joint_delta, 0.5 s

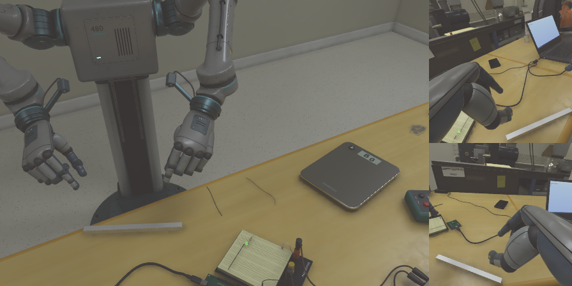R joints 136 39 36 105 47 23 -67, 653 -95 923, 28 53 -80, 96 -20 20, 15, tips 15 23 122, 15 71 123, 7 36 87, -9 31 78, -18 32 70. L joints 136 19 19 83 44 -21 -41, 690 84 929, 9 -51 -85, -96 19 -21, 15, tips 15 -24 122, 15 -72 123, 6 -36 87, -9 -31 78, -19 -32 71. Torso joints 674. Camera 1261 49 1431, -77 18 -61, 23 97 -1

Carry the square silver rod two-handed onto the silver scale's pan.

R507497497500511498495499t500500499i500500500m500500500r500500500l500500501 L504498497499500496505499t500500500i500500500m500500500r500500500l500500500 T448
